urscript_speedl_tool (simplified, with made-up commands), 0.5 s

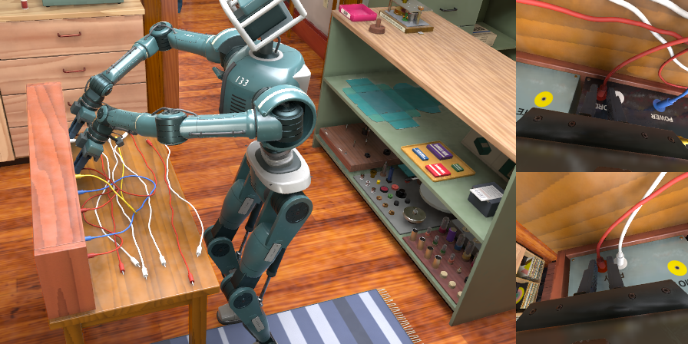R -577 1048 1627, -52 83 -20, 35 0 -94, 18. L -507 1048 1430, -53 83 -19, 34 0 -94, 18. Base. Camera 1979, 4 58 81, 100 -7 0

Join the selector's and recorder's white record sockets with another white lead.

right: speedl(in_tool([-0.004, -0.001, -0.031, 0.01, 0.00, 0.01]), a=5)
right: rq_move(213)
left: speedl(in_tool([-0.008, 0.002, -0.036, -0.01, 0.00, -0.01]), a=5)
left: rq_move(213)
set_base([-0.002, 0.000, -0.002])
